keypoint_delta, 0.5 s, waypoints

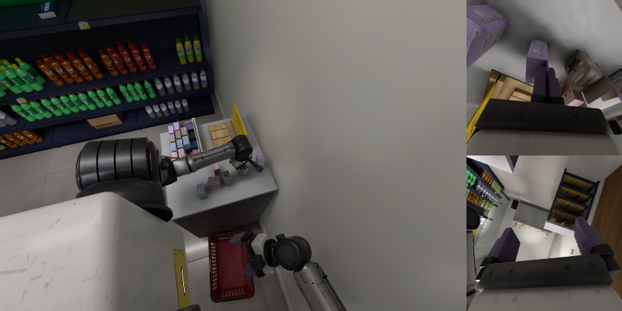R 29 654 17, -74 68 -1, 41 44 -80, 94. L 35 802 402, 0 100 0, -77 0 -64, 2. Base. Head 74 60. Camera 895, 0 87 50, 100 0 0

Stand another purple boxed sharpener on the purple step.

L486468511506499502496499500 B500500500
